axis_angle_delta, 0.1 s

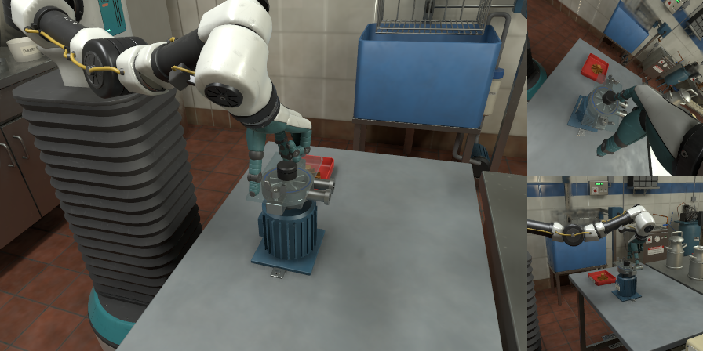R 596 -375 225, 0 0 -100, 26 97 0, 96, tips 16 -11 123, 23 102 126, 6 106 125, -10 40 66, -21 39 60. Base. Camera 754 -887 552, -28 80 -53, 96 29 -6

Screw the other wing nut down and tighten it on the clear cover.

position: 0.0 0.0 0.0; gripper: 8.5; thumb: -0.1 1.2 0.1; index: 0.1 -0.7 0.0; middle: 0.0 -1.0 0.0; ring: 0.0 0.0 0.0; little: 0.0 0.0 0.0
base: 0.0 0.0 0.0
